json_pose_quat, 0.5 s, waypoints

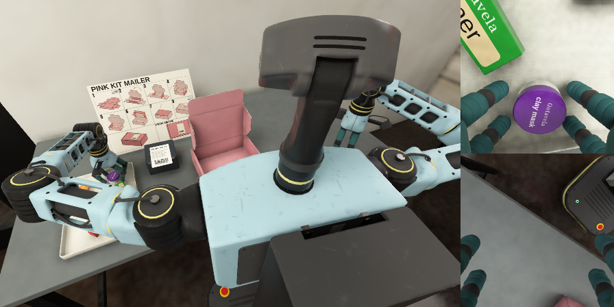R 289 -328 201, 0 -1 -100, -71 71 0, 102, tips 19 -59 131, 19 59 131, -19 58 131, -19 -59 131. L 485 482 22, 0 0 -100, 7 100 0, 50, tips 19 34 131, 19 -33 131, -19 -33 131, -19 33 131. Base. Camera -160 160 701, 69 -16 -70, -22 -97 0
{"right": {"position": [0.289, -0.328, 0.201], "rotation": [0.002, 0.384, -0.923, 0.003], "gripper": 0.102, "thumb": [0.019, -0.059, 0.131], "index": [0.019, 0.059, 0.131], "middle": [-0.019, 0.058, 0.131], "ring": [-0.019, -0.059, 0.131]}, "left": {"position": [0.485, 0.482, 0.022], "rotation": [0.001, 0.033, 0.999, 0.001], "gripper": 0.050, "thumb": [0.019, 0.034, 0.131], "index": [0.019, -0.033, 0.131], "middle": [-0.019, -0.033, 0.131], "ring": [-0.019, 0.033, 0.131]}, "base": [0.000, 0.000, 0.000]}

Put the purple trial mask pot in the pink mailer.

{"right": {"position": [0.289, -0.328, 0.200], "index": [0.019, 0.058, 0.131]}, "left": {"gripper": 0.036, "thumb": [0.019, 0.025, 0.131], "index": [0.019, -0.025, 0.131], "middle": [-0.019, -0.026, 0.131], "ring": [-0.019, 0.025, 0.131]}, "base": [0.000, 0.000, -0.001]}
